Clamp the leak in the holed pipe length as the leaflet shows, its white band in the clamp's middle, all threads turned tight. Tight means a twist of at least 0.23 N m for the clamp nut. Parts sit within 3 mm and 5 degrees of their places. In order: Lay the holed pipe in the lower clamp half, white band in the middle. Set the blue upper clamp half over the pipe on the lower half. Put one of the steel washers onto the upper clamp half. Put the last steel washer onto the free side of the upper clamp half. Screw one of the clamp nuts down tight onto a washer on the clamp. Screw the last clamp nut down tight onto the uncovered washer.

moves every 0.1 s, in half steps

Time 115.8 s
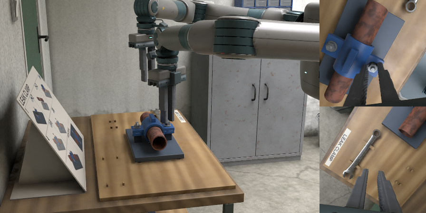C517 R486595645500600500420500439020e539539711 L504616585500600500561500579020e545537511

L503498499500340500500
L503498499500340500500
L503496499500340500500
L503496499500338500500
L503496499500338500500
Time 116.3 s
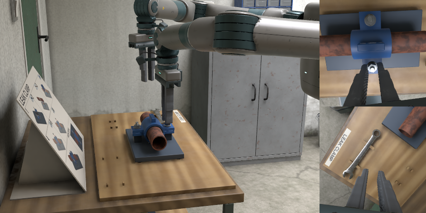C517 R486595645500600500420500439020e539539711 L504615585500600500462500593020e545535511

L503498499500338500500
L503500499500344500500
L503504499500374500500
L503506499500410500500
L503508499500448500500
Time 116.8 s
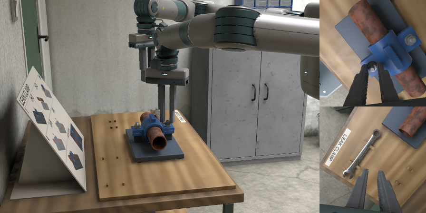C517 R487595645500600500420500439020e539539711 L504616585500600499403500526020e545532512

L503504499
hold
hold
hold
hold
L503500497500524500480
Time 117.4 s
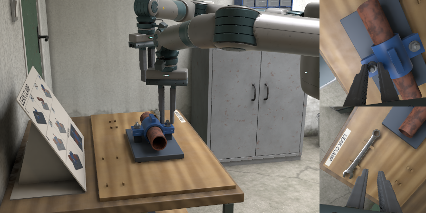C517 R487595645500600500420500439020e539539711 L504617585500600499401500515020e545532512

L503500497500550500500
L503500499502590501500
L503500499500622500500
L503500499500644500500
L501500498500656500500
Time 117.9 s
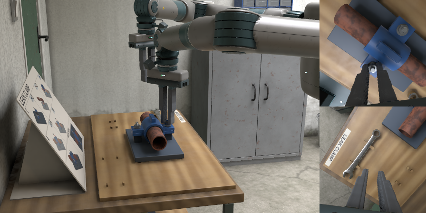C517 R486595645500600500420500439020e539539711 L504617585500600499423500564016e545534512

L501500498502660501500
L501500498502662501500
L501500498502662501500
L500500500501662503500
L500500500502662501500
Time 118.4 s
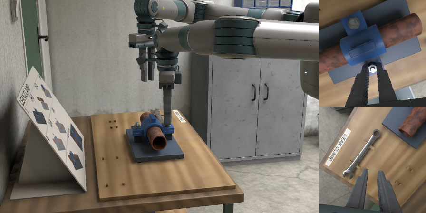C517 R487595645500600500420500439020e539539711 L504617585500600499516500599016e545538511

L502500501502662501500
L502500501502662501500
L502500501502662501500
L502500501502662501500
L502500501502662501500
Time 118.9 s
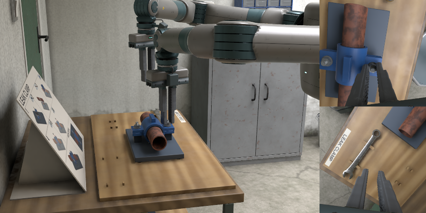C517 R486595645500600500420500439020e539539711 L504617585500600500594500535016e545540510

L502500501502662501500
L502500501502662501500
L502500501500662500500
L502500501500662500500
L502500501500662500500
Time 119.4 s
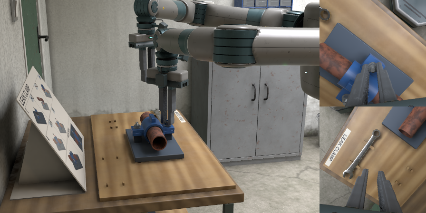C517 R487595645500600500420500439020e539539711 L504617585500600500577500437016e545542510

L502500501500662500500
L502500501502662501500
L502500501502662501500e498506506
L503500499502662501500
L503500499502654501500
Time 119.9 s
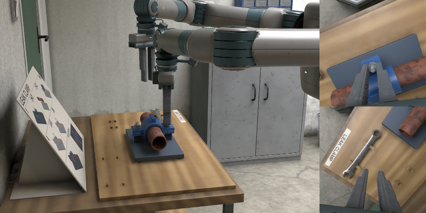C517 R486595645500600500420500439020e539539711 L504617585501600500484500401016e544543510

L503500499500614500500
L503500499500570500500
hold
hold
hold
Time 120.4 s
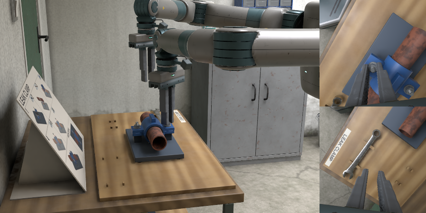C517 R487595645500600500420500439020e539538711 L504617585501600500438500422016e544544510

hold
hold
L503494499500496500510
L503490499500484500504
L501490496499446502500
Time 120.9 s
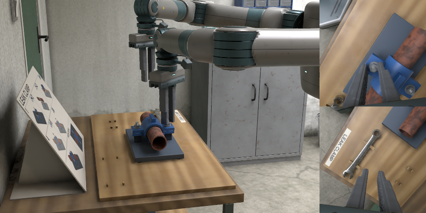C517 R487595645500600500420500439020e539539711 L504617585501600500440500420020e544543511

L499490496499404502500
L503494497500368500500
L503496499500352500500
L503498499500344500500
L503498499500342500500
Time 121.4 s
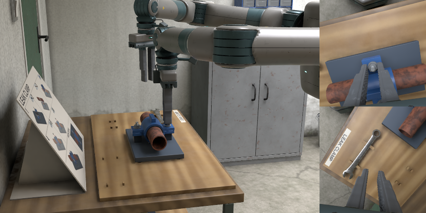C517 R486595645500600500420500439020e539538711 L504616585500600500520500402020e545542510

L503498499500342500500e501488503
L503498499502342501500
L503496499500342500500
L503496499500340500500
L503498499500340500500
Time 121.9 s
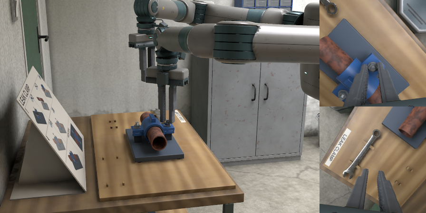C517 R486595645500600500420500439020e539539711 L504616585500600500594500467020e545540510

L503498499500340500500
L503498499500342500500
L503498499500342500500
L503498499500342500500
L503498499500340500500
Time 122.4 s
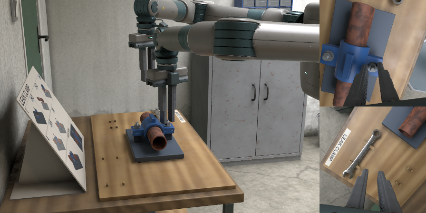C517 R486595645500600500420500439020e539539711 L504616585500600500583500555020e545538511

L503498499500340500500
L503498499500340500500
L503498499500342500500
L503498499500348500500
L503502499499384502500
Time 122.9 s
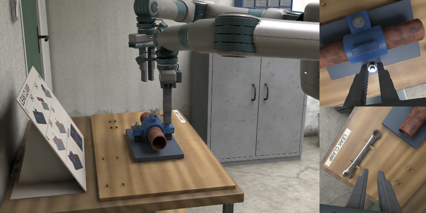C517 R486595645500600500420500439020e539539711 L504616585500600500486500599020e545536511

L503506499499426502500
L503506499
L503504499500484500500
hold
hold
